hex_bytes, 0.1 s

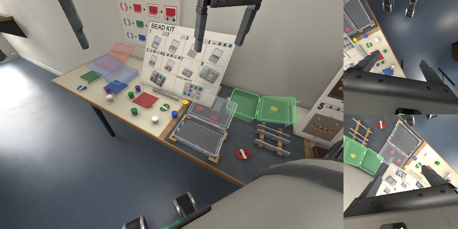R 119 120 343, 0 100 0, -94 0 -33, 107. L -210 81 219, 0 100 0, -92 0 -39, 110. Base. Head -23 49. Camera 434, 0 75 66, 100 0 0

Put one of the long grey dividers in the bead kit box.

7BB82B8018018028E74E7800800800800800800000800800800800800
